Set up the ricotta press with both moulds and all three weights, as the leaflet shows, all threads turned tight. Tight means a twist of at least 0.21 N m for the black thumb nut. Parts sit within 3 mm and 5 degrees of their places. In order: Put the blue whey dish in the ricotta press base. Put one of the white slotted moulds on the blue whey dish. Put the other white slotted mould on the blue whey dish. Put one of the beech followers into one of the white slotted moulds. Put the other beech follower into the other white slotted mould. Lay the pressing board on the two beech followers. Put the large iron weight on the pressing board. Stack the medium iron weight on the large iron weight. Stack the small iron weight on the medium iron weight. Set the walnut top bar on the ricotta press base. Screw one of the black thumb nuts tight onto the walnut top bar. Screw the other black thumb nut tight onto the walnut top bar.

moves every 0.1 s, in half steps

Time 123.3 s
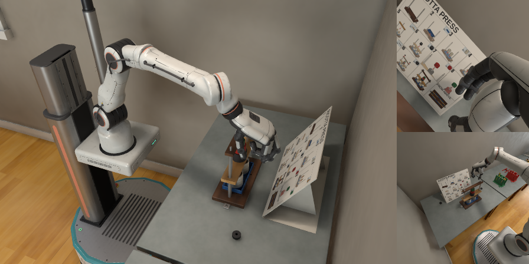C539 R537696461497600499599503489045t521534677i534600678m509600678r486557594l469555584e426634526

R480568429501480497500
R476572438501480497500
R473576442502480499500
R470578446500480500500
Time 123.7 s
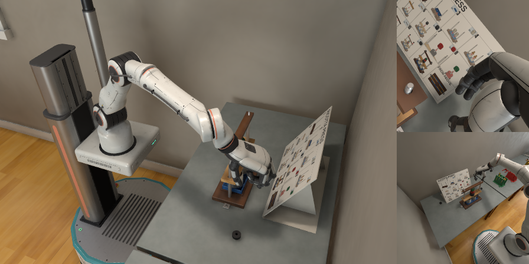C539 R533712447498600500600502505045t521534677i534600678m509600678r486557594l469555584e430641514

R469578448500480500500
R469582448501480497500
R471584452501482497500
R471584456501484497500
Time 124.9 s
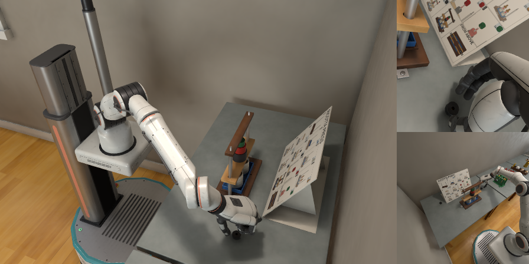C539 R522750428500600501596499530045t521534677i534600678m509600678r486557594l469555584e434659494

hold
R501498502
hold
hold
R499498503
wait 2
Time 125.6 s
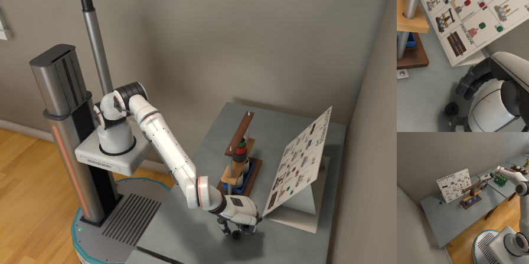C539 R522750428500600501596500529045t521534677i534600678m509600678r486557594l469555584e434659494

R499516503
R501534502t500503500i500496500m500497500
R501538502i500497499m500498499
R498526501t501512498i499493499m500494499r500501497l501500498
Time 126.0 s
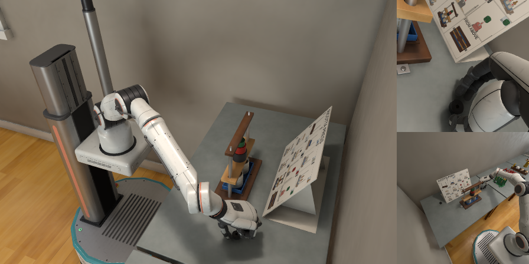C539 R522756428500600501596500529039t521536677i533597678m509597678r486557594l469555584e435661493

R496514502t500501500i500499500m500499500r499500500l501500500
Rt500507498i500496499m500496499r500500498l501500499
Rt501512497i500493498m500493498r500500496l500501497
Rt501512497m500494498l501501496
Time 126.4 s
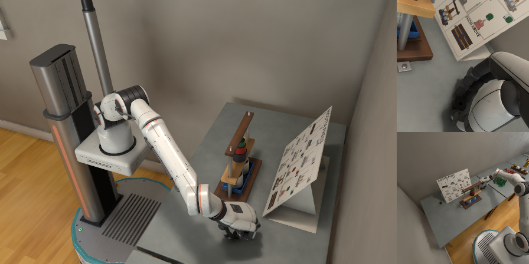C539 R522758428500600501596500529026t522544675i533592677m509592677r486557591l470556582e435661492

Rt500493502i500503501m500499501r500500503l500500502
Rt500499501i500500501m500501501r500500503l500499503
Rt501510498i499495499m499496499r500501499l501500500
Rt502524493i499488497m499490496r500500496l501501496
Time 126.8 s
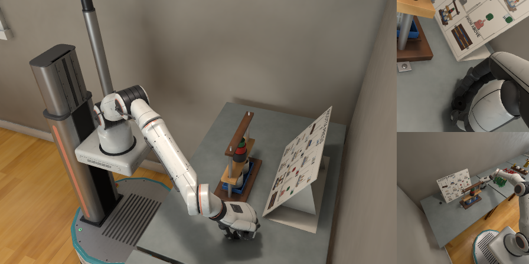C539 R522758428500600501596500529024t522546675i533592678m509590677r486558591l470556582e435661492

Rt502522493i498488497m499489496r500500496
Ri498487497m500490497r500500496l501501497
Rt502517495i498488497m500492498r500501496l501501497
Rt501512497i499491498m500495499r500501496l500501497
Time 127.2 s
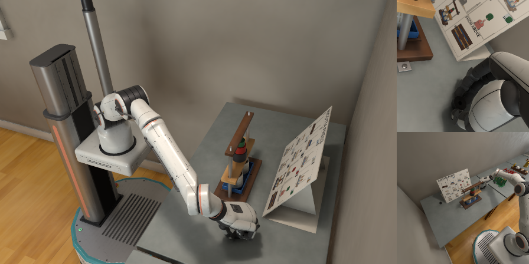C539 R522758428500600501596500529022t522547675i533592678m508588677r486558586l470557578e435661492

Rr499501496l500500497
Rr499501496l500501497
R499494503t502515496i499490497m500493498r499501496l500501497
R499480503
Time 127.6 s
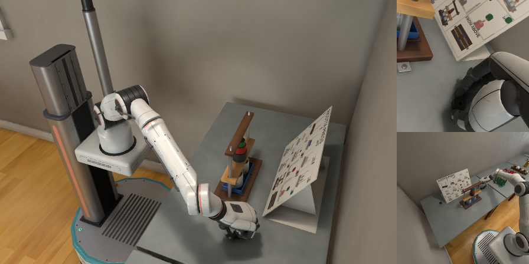C539 R522757428500600501596500529022t521546676i534591678m508588677r486559581l469559574e435661493

R499462503r500502498l500501498
R500436509500498500500
R501416520500494500500
R502402530500492500500t502517495r499501499
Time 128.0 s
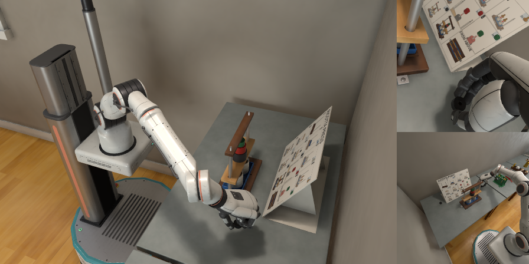C539 R522745430501600500595499531022t521546676i534591678m508588677r486560580l469559572e433657495

R500402536500490500500t502520494i498489497m500492497
R502402539500488500500t503522493i498487496m500491496
R501402542500488500500t503523493m500490496r500501500
R502404544501488502500
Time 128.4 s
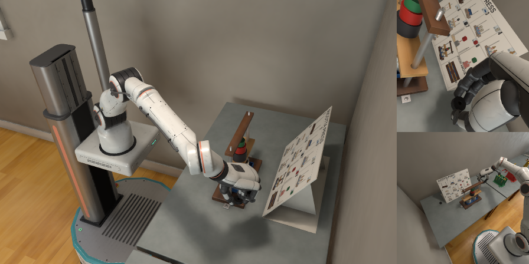C539 R523721439501600499592499540021t521546676i534591678m509588677r485561579l469560572e431650502

R500404545501488502500
R499404547502488499500
R497404548502488499500
R497410551501488502500
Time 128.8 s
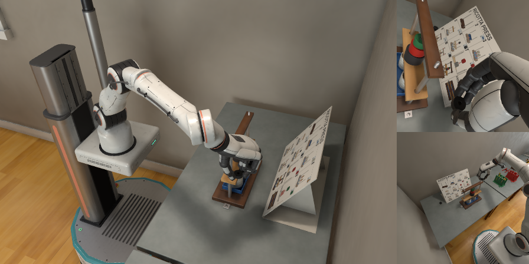C539 R523700449502600499588499548021t522546676i534591678m509588677r486561579l469560572e430645507

R494410559501486502500
R488422569501486502500
R484436575503486501500
R481462574504486503500
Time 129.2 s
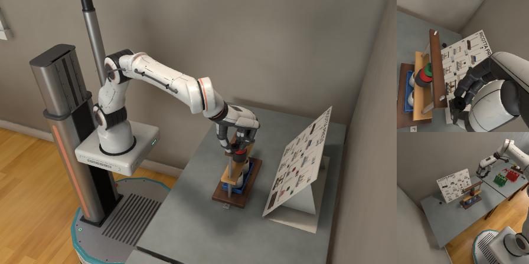C539 R520685464502600499582499557021t522546676i534591678m509588677r486561579l469560572e427639515

R484488562504488503500
R491508536
R495516512
Rt503520494i497488497m500492497
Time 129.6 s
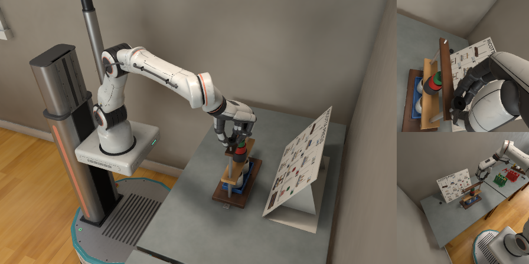C539 R519687470501600500580499560021t522546676i534591678m509588677r486561579l469560572e424636520

R498502501501500502500t503515496i498490498m500494498
hold
Ri498490497
hold
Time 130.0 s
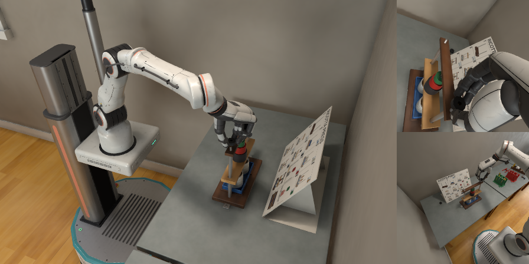C539 R519687470500600500580500561022t523546676i534591678m509588677r486561579l469560572e424636520

hold
R496498500
hold
hold
hold
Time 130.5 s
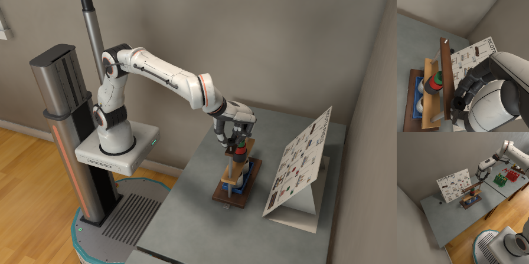C539 R518687470500600500580500561022t523546676i533591678m509587677r486561579l469560572e424636520

R499504498
R498510496502502499500
R498512496502514499500
R497506499500528500500
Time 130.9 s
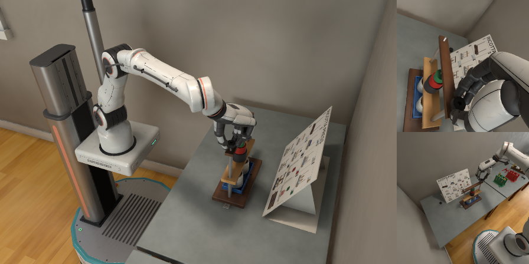C539 R519689469500600501582499557022t523545676i533591678m509587677r486561579l469560572e424636520

R495502503500536500500t501517495i499489497
R495502503499538498500t501520494i498488497m500493497
R496502502499538498500t501522493i498487496m499492497
R498500501497536499500t502524492i498486496m499491496
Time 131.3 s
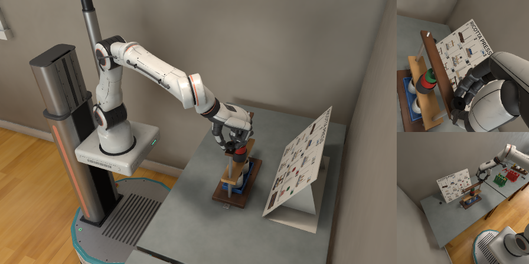C539 R518690469500600502595499532022t522546676i533591678m509587677r486561579l469560572e417631527

R496500502497536499500t502523492
R497498504499534498500
R499498503499520498500
hold
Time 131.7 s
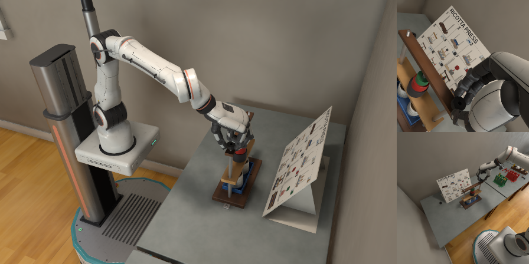C539 R518690470501600502599499510021t522546676i534591678m508587677r486561579l469560572e412628533

Rt502520494i498487496m500493497
Rt502516495i498489496m500495498
R498498501500502500500t502514496i498490497m500496499
R498502501500516500500t502513496i498491497
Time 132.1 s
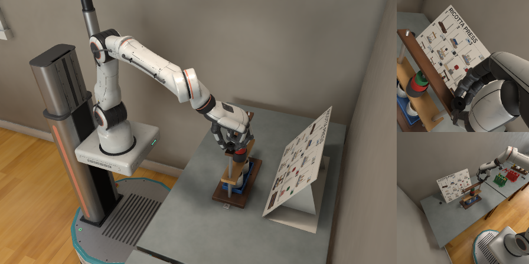C539 R518691470501600502600499509022t522546676i534591678m508587677r486561579l469560572e412628533

R496504502498530501500m500497499
R496502502497534499500t502515496
R498502501499534498500t501512497i499493498
R498502501500520500500t501504499i500498499m500499499
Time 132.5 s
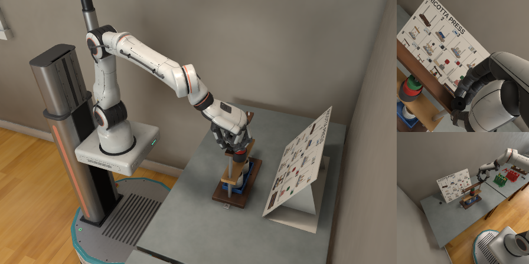C539 R518691470501600501599499485022t521545676i534590678m508587677r486561579l469560572e408626539

R498502501498506501500t500499500i500501500m500501500
Ri500501500m500501500
Rt500498500i500502500m500502500
Rt500498500i500502500m500502500
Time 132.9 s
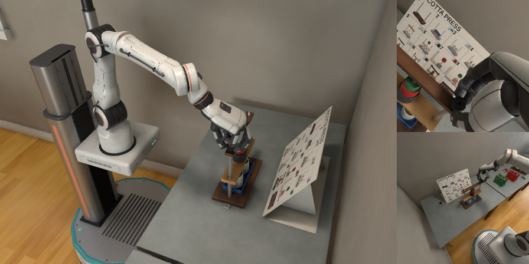C539 R518692470501600501598499482026t521543676i534592678m508589677r486561579l469560572e407626540

Rm500502500
Rt501498500m500503500r500499502l500499502
R500496500t500498500i500499500m500503501r500500505
R509490500r500498505l501497507
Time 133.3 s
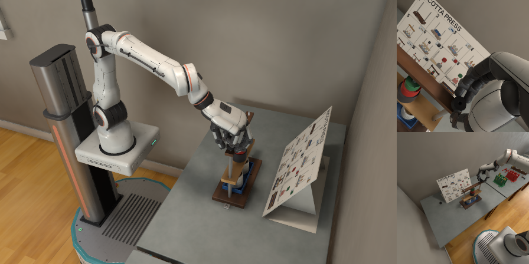C539 R518692470501600501598499482031t522541676i534594678m508592677r486560582l468559574e408626539

R518486504r500497509l501499504
R521488528i499500500l501498507
R515492548t501503500r500499506l501499506
R490494543t503506499r500500503l501498504
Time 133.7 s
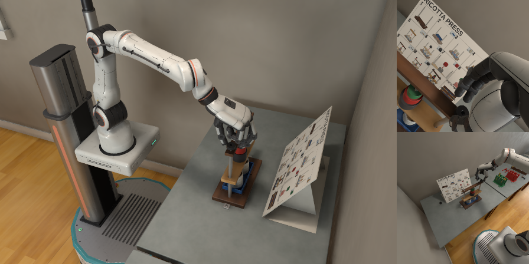C539 R521690473501600501598500482036t519535677i534593678m508593678r486557590l469556580e408626540

R462498517t502504500l501500502
R458498479500500500500t500501500r500500501
R471498452t500499500r500500501l500500501
R482502433
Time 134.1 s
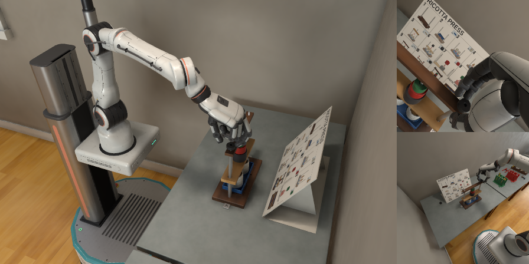C539 R516689473501600500598499483036t522540676i533593678m509602680r486557593l470556584e405625542

R491502433m500490497
R511504450499502503500
R535504480i499495499m501500500
R537500520i500499500m500501501
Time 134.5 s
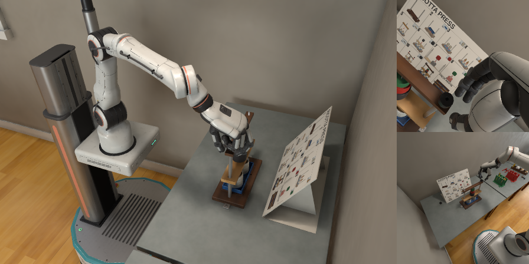C539 R517689463501600501598500482032t522539676i533594678m509592677r486557593l469555584e411627535

R525500550
R513498565m500501500
R503498568
R482502549t508508500
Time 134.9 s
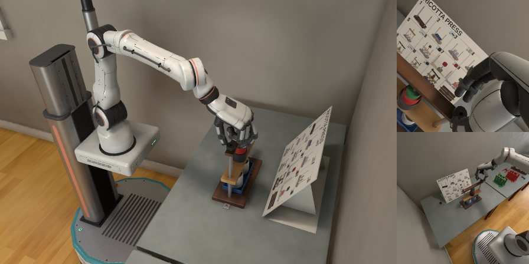C539 R522689475500600500598500482036t520536677i533593678m509594678r486557593l469555584e408626540

R462500517t503505500
R459498480t500501500
R471498452r500500501
R482502433m499494499
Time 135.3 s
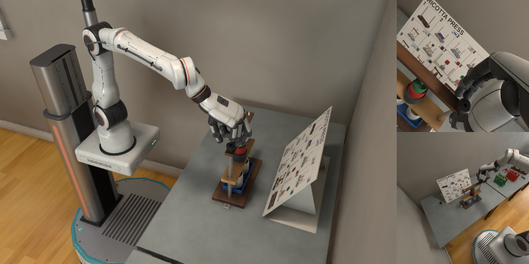C539 R516689473501600500598499482036t522540677i533593678m510602680r486557593l469555584e405625542

R491504433m498490498
R512504452m499495499
R535504480i499494499m500499500
R539500519i500498500m500501500
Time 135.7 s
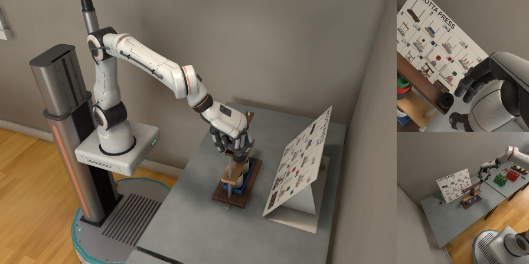C539 R519690463500600501598500482031t522540677i533593678m509592678r486557594l469555584e411627535

R524500548i500501500
R512498563i500501500m500501500
R503498568
R483500551t509508499
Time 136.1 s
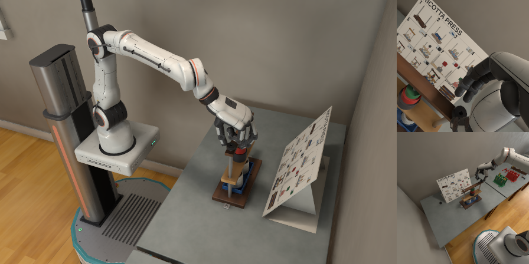C539 R522690472500600500598500482039t517533677i534594678m509593678r486557594l469555584e408626540

R461500520
R461498480t500501500
R472498449
R481502431
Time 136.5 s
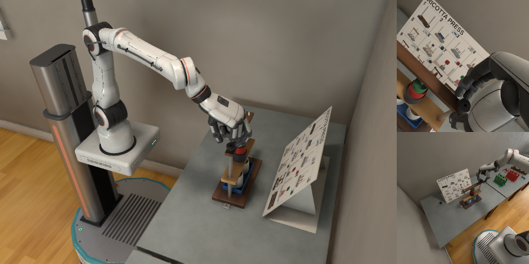C539 R516689473501600500598499482036t522540676i534594678m510601680r486557594l469555584e405625542

R489504434m499491497
R512506453m500496499
R535504480i499494499m500499500
R537500520i500498500m500501501
